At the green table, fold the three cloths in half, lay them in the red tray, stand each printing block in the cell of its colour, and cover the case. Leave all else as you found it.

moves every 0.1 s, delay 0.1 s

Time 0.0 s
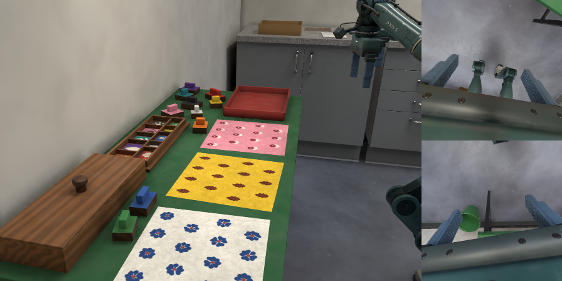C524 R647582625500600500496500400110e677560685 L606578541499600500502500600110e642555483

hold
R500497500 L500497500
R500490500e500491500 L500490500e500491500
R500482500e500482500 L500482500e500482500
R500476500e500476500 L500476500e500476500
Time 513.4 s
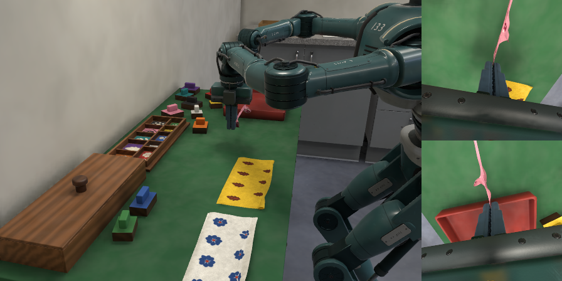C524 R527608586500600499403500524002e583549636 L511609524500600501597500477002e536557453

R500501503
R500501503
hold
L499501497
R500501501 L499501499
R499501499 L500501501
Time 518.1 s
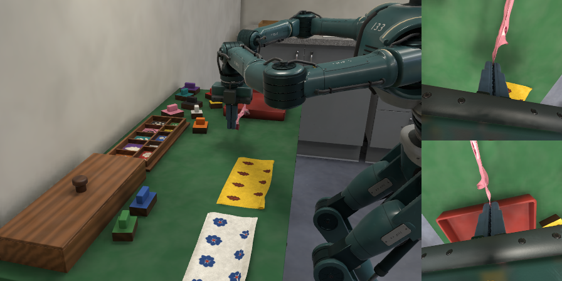C524 R527609585500600500403500524002e582549635 L511609525500600500597500477002e536557454

hold
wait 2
R501501504 L499500496
R501501506 L498500494
R501500506
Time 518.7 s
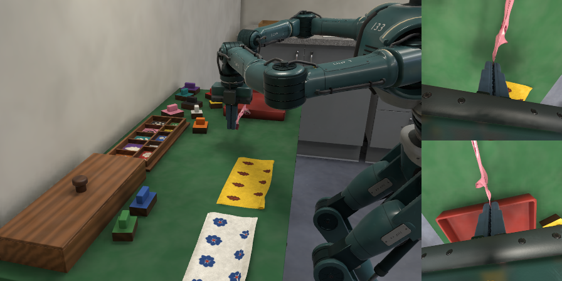C524 R527609585500600500403500524002e583549636 L511609525500600500597500477002e536557453

hold
hold
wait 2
R501501506 L498501494
R502501508 L498501492
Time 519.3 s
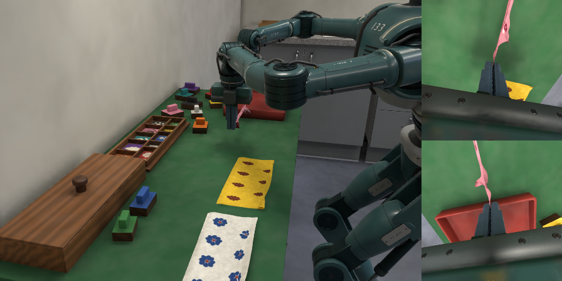C524 R527609586500600499403500524002e583549636 L511609524500600501597500477002e536557453

hold
hold
hold
L497501494
R501501507 L497501493
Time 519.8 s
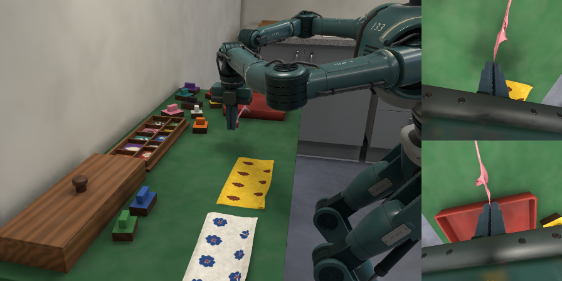C524 R528609586500600498403500523002e584549637 L511609523500600502597500477002e536557452

R501501509 L497501492e500495497
R502501510 L497501491
hold
hold
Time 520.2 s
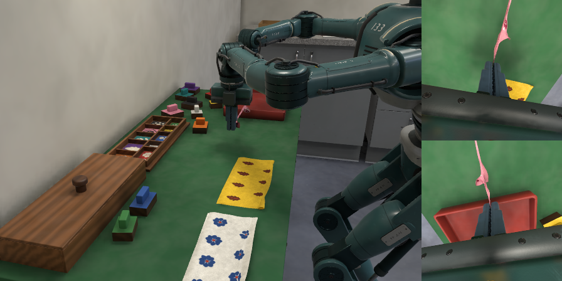C524 R528609587500600498403500523002e584550637 L511609523500600502597500477002e536556451

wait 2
R501501509 L497500492
R501501510 L496500490
R501501510
hold
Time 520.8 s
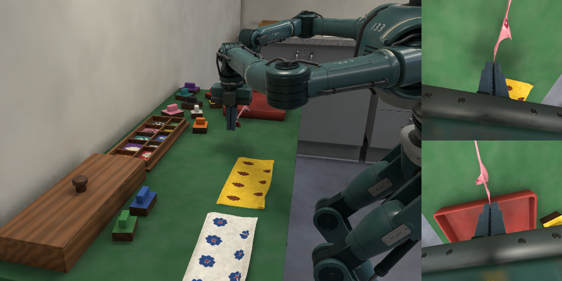C524 R528609588499600498403500523002e585549638 L511609522500600502597500477002e536556450

hold
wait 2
R502501509 L497501491
R502501511 L496501489
hold
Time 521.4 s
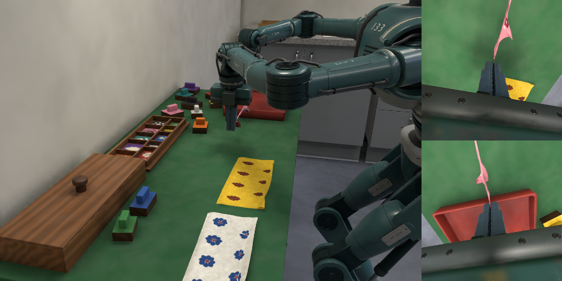C524 R528609588499600498403500523002e585549638 L511609522500600502597500477002e536556450

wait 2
L497501492
R501501506 L498501494
R500501502 L499501498
R499501501 L499501500
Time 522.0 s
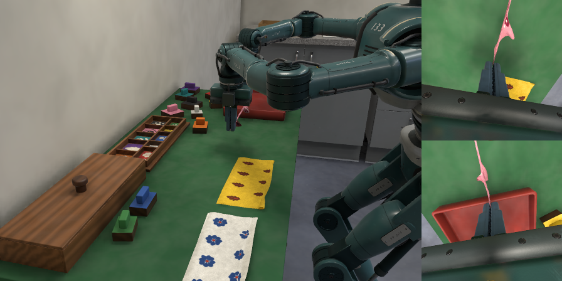C524 R528609589499600498403500523002e585549638 L511609521500600502597500477002e537556450

R500501502
L498500498
hold
hold
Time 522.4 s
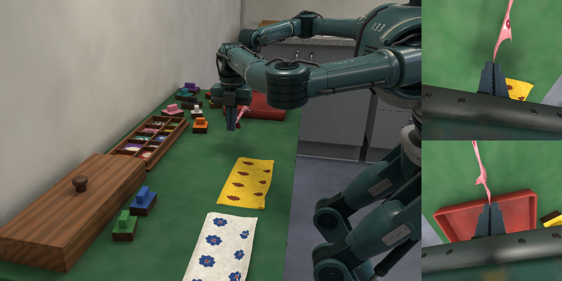C524 R528609588500600499403500524002e584549637 L511609522500600501597500477002e536556451

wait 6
R499500500 L499500500
R499500497 L500500503
R499500498
L500500501
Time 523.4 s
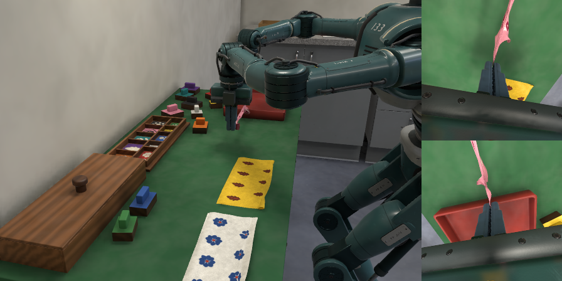C524 R528609587500600500403500524002e584549637 L511609523500600500597500477002e536556452

hold
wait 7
R499500498 L500500502
R499500496 L500500503
L500500503
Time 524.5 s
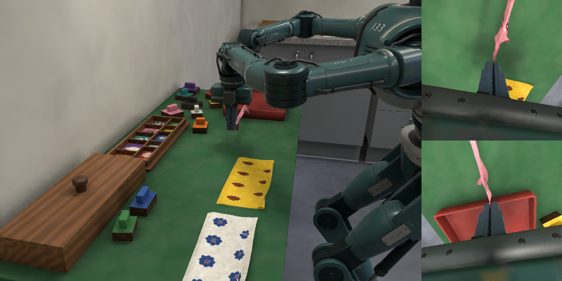C524 R527609587500600500403500524002e583549636 L511609523500600500597500477002e536556452

hold
hold
hold
hold
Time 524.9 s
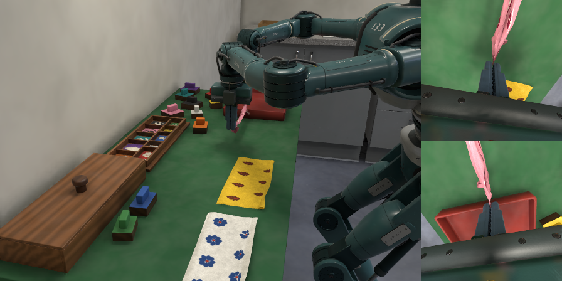C524 R527609586500600500403500524002e583549636 L511609524500600500597500477002e536556453

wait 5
B500499500
B501496500
B501493500
B502488500
B503484500
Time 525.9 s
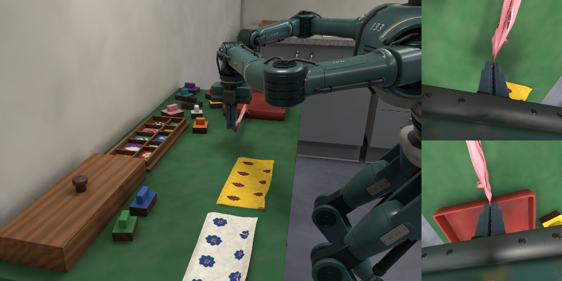C524 R527609587500600500403500524002e583549637 L511609525500600500597500477002e536556455

B504480500
B504477500
B505473500
B506470500
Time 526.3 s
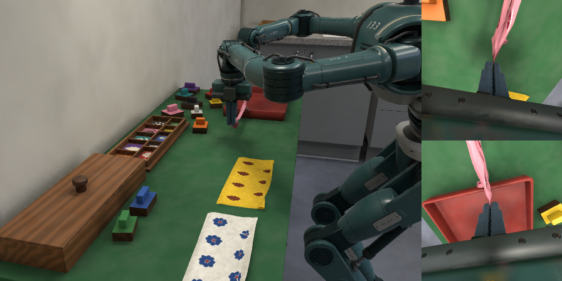C524 R528609597500600500403500524002e584549645 L512609535500600500597500477002e536556463

B506467500
B508457499
B508453499
B508456499
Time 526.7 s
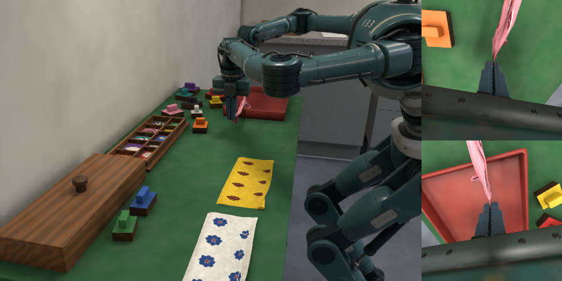C524 R528608607500600501403500524002e584549657 L512609545500600501597500477002e537556475

B507462500
B507464501
R500501501 B507464501
B507464500
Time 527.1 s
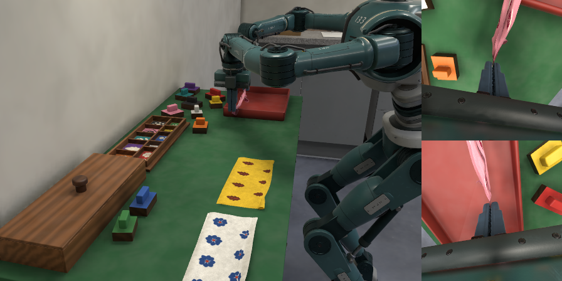C524 R530609629500600500403500524002e585549676 L513609567500600500597500477002e538556494

B506465500
B506465500
B506466500
B506468499
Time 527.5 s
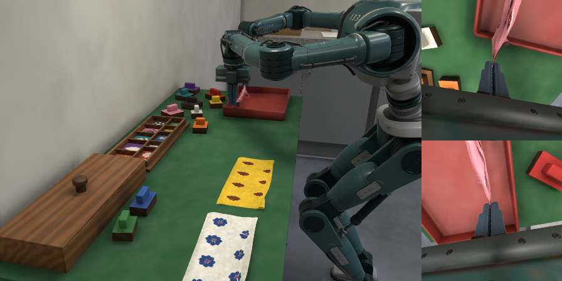C524 R531609644500600500403500524002e586549692 L514609582500600500597500477002e539556509

B506471500
B505475500
B504478500
B503482500
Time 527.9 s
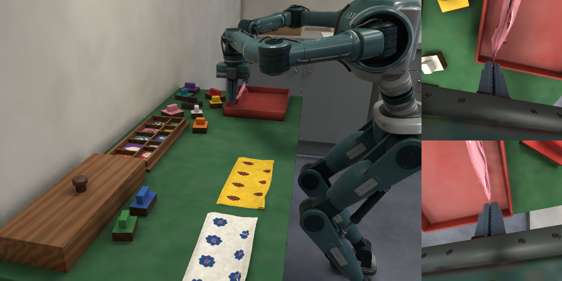C524 R531609656500600500403500524002e587549705 L515609594500600500597500477002e540556522

B503485500
B502490500
B501494500
hold
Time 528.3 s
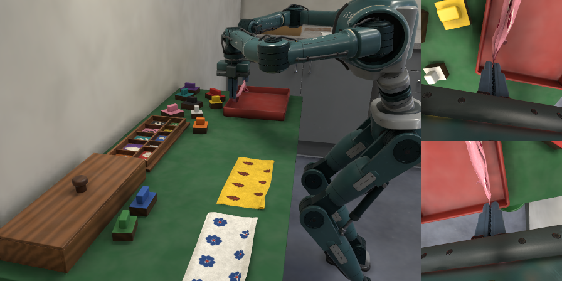C524 R532609662500600500403500524002e588549711 L515609600500600500597500477002e540556529

hold
hold
hold
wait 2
R503501498 L503501499
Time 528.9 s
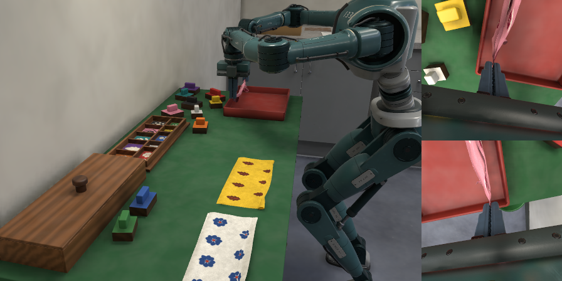C524 R532609662500600500403500524002e588549712 L515609600500600500597500477002e540556529

R506502496 L507502497
R509503494 L511503495
R511504494 L512504495
R511506493 L512506495
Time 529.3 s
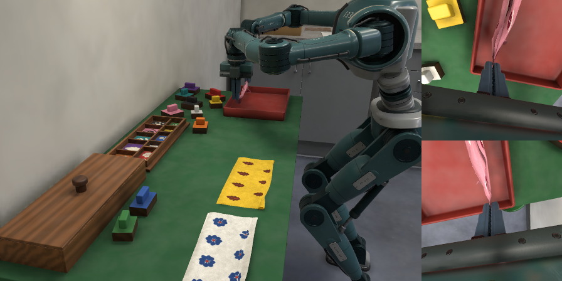C524 R534609660500600500403500524002e588550712 L518610599500600500597500477002e541557527

R510508494 L512508496
R509509495 L511509496
R508509496 L509509497
R507510496 L507510498
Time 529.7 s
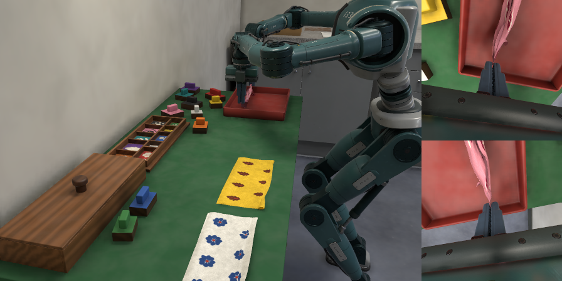C524 R539613658500600500403500524002e589551713 L523613597500600500597500477002e542558524

R506512497 L506512499
R503513499 L503514499
R498513500 L498513500
R493512501 L493511502
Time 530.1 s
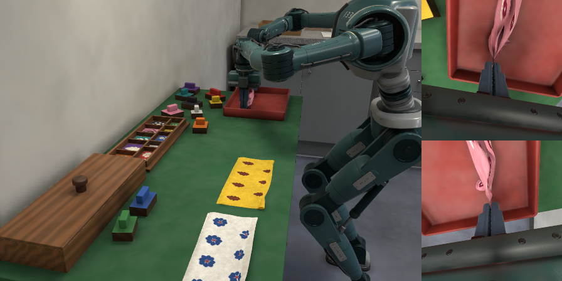C524 R541618657500600500403500524002e589554713 L525618597500600500597500477002e542561524

R490509502 L491509503
R490505503 L491506503
R492503502 L492503502
L495501501
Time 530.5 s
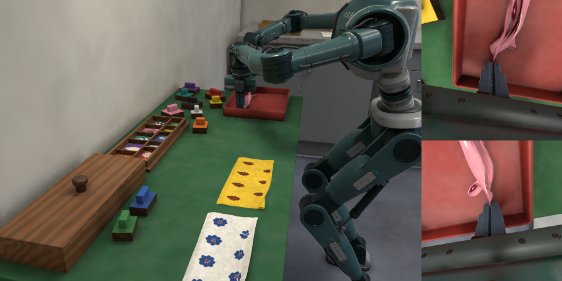C524 R537621658500600500403500524002e588555711 L522621597500600500597500477002e542563525

hold
R500500500
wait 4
R500500499 L500500499
hold
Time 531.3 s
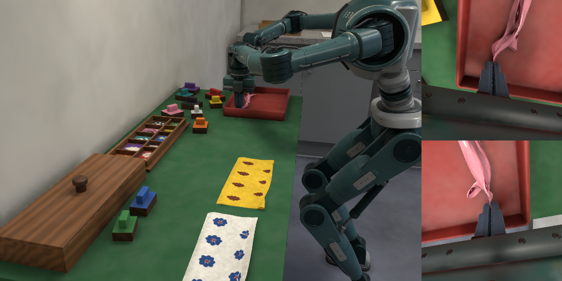C524 R536622658500600500403500524002e588556711 L521622598500600500597500477002e542563526

hold
hold
R500501500500500500515 L500501500500500500514
R500501500500500500507 L499501500500500500507
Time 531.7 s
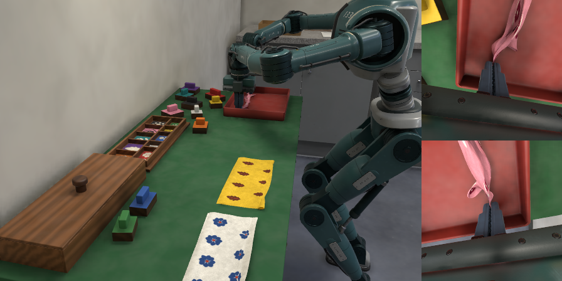C524 R536622658500600500403500524002e588556711 L521622597500600500597500477002e542563525

R499502500 L499502500
hold
hold
hold
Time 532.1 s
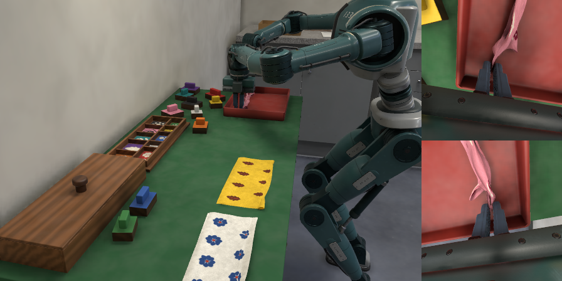C524 R536622658500600500403500524008e587556711 L521622597500600500597500477008e542563526

hold
hold
hold
R500500501500500500506 L500500500500500500506
R500499501500500500512 L500499500500500500512
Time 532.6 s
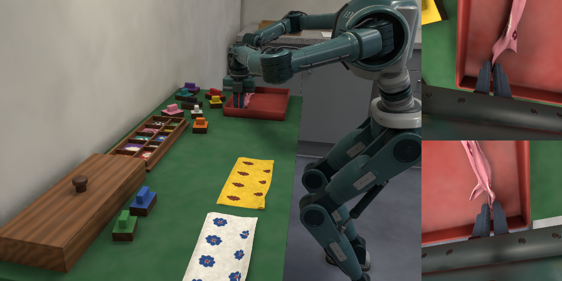C524 R536622658500600500403500524008e587556711 L521622597500600500597500477008e542563526

R500498501 L500498500
R500497500 L499497499
hold
L500499500
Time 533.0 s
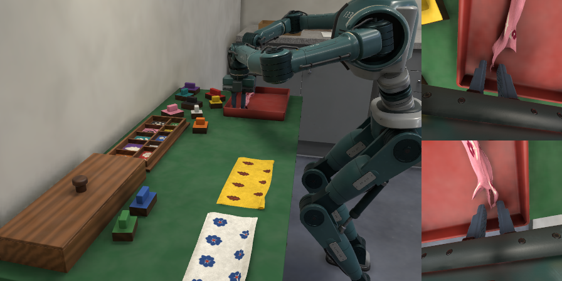C524 R536621658500600500403500524020e588556711 L520621597500600500597500477020e542563525

hold
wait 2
R500492500500498500503 L500493500500502500507
R501485500500496500506 L500486500500504500515
R501481500500494500500 L500482500500506500500
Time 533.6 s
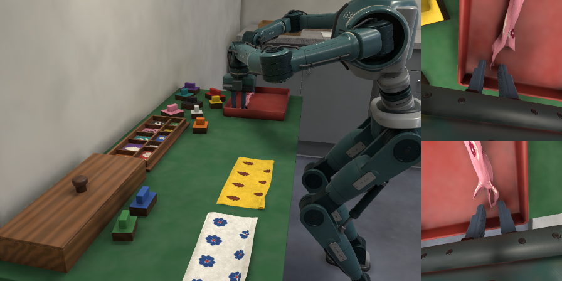C524 R536619658500600500403500522026e588555711 L521620597500600500597500475027e542562525

R501483499500493500500 L500484500500507500508
R501487498502490500500 L500488500501510499500
R502491498504488501500 L500492501502514498505
R503492497505486501500 L500493502503516498500e499494500
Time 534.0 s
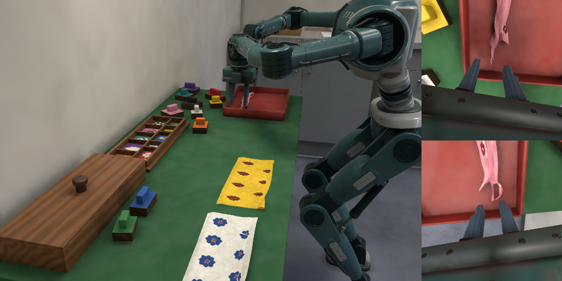C524 R537613657500600502401499510026e588552711 L521613597501600501593500463044e542559525

R504493496505485501500 L500494503503517498505
R505493493506484501500 L500494505503519498500
R507495491506483500500 L500495506503520497505
R507495490506483500500 L500496506504519497500
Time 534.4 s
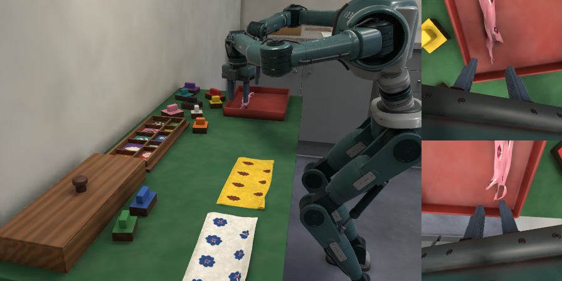C524 R539610655497599510401498488026e586549710 L521611599505600504580499440054e541558525

R507496490506483501500 L500497506504519497504
R506497489506484501500 L500498506503518498500
R506499490505485501500 L500498506503517498504
R505499489505485502500 L500499506502516498500
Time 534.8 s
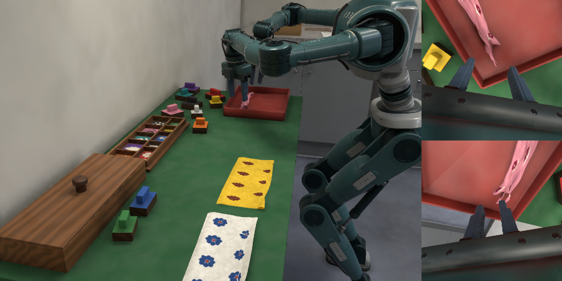C524 R541609651493598517407499464026e583547706 L521610601510599507561499421062e541558527

R504499488505485503500 L500500505502516497504
R503500487505485504500e493492490 L500500505502515496500
R503500485505486504500e492493489 L500500505501515496504e498497509
R503500482505485504500 L499501506501515496500
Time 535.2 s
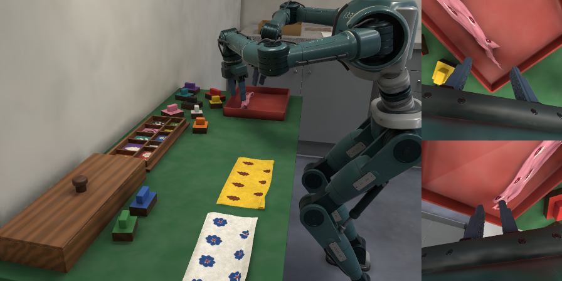C524 R543608646485597521415499447026e580545703 L521610603516599507544499410066e540559530

R504500480505484505500 L499501506501516496504
R503501477505483505500 L500503506501516495500
R501500474505483506500 L500502507502517495504
R499501472506482506500 L500502507502518495500
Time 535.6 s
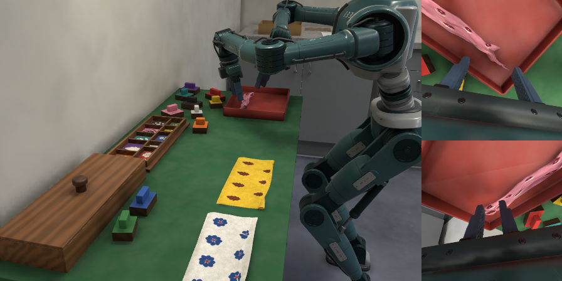C524 R544608637472593524432498427026e576543697 L520610606524597503519499402078e539558536

R497501472506482506500 L500502507501518495503
R495502471505483505500 L500502506501516496500
R493503471503485505500 L501503505500513496500
R492505470502486504500 L501504504500510497500
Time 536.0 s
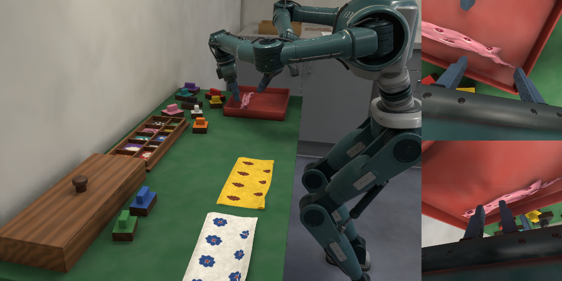C524 R542609624458588522453500412026e571542686 L520611609531595498494500400081e539559543

R492507472502488504500 L501504504500508497503
R493508474501490503500 L501503504500507497500
R493508476501491503500 L501503503499506498500
R494508479501492503500 L501503502499505498500
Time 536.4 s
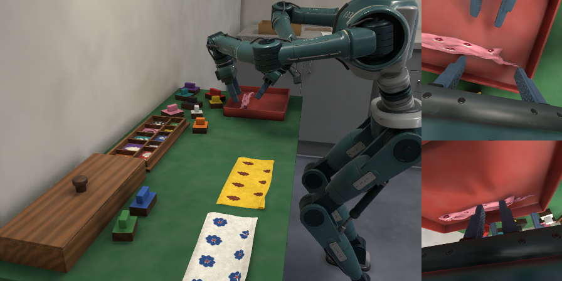C524 R539612613451585517468500405026e568544676 L521613611535593494482500402084e539560548

R495506482500493502500 L500503501500504499500
R497503489500496501500 L500502501500503499500
hold
hold
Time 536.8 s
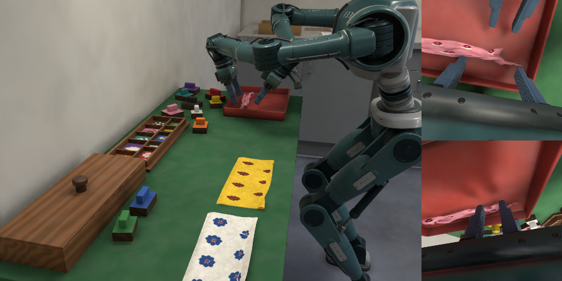C524 R537614607447584514476500403026e567545671 L521614611537593491477500403084e539561551

hold
R500500500
R500500500500500500503
R498501499499502499500
R495503498499504497493
